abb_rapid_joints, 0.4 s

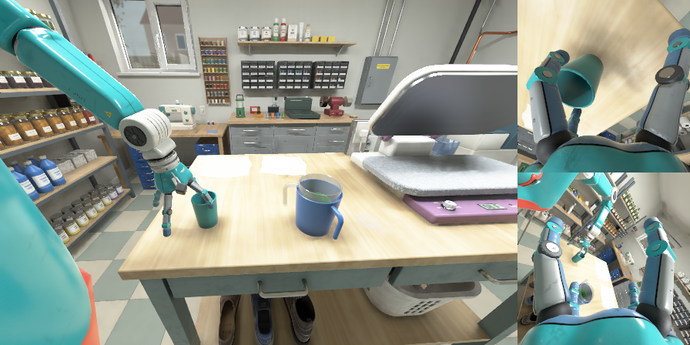R joints 45 26 -13 99 121 -80 37, 394 -54 1359, -35 93 -7, 93 36 10, 126, tips 0 -73 123, 72 0 123, 0 72 123, -72 0 123. L joints 46 96 -92 124 -123 37 -90, 290 451 983, 18 -4 -98, -81 -57 -12, 126, tips 0 93 111, 65 0 123, 0 -64 123, -92 0 111. Torso joints 654. Camera 144 61 1277, 66 59 -46, 67 -74 0
T_ROB_R: MoveAbsJ [45.3,26.1,-13.5,98.8,121.4,-79.7,37.0], vmax, fine, tool0;
T_ROB_R: g_MoveTo 126.1;
T_ROB_R: Set_thumb [0.0,-72.5,123.2];
T_ROB_R: Set_index [72.4,0.0,123.3];
T_ROB_R: Set_middle [0.0,72.4,123.3];
T_ROB_R: Set_ring [-72.4,0.0,123.3];
T_ROB_L: MoveAbsJ [45.6,95.7,-92.5,123.6,-123.5,36.7,-90.1], vmax, fine, tool0;
T_ROB_L: g_MoveTo 126.1;
T_ROB_L: Set_thumb [0.0,92.7,111.0];
T_ROB_L: Set_index [64.8,0.0,123.0];
T_ROB_L: Set_middle [0.0,-64.4,123.4];
T_ROB_L: Set_ring [-92.5,0.0,111.2];
Set_torso [653.6];

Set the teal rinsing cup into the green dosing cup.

T_ROB_L: MoveAbsJ [45.7,94.9,-92.3,123.0,-123.4,36.9,-90.0], vmax, fine, tool0;
T_ROB_L: Set_thumb [0.0,92.5,110.2];
T_ROB_L: Set_index [61.2,0.0,123.0];
T_ROB_L: Set_middle [0.0,-60.7,123.5];
T_ROB_L: Set_ring [-92.3,0.0,111.2];
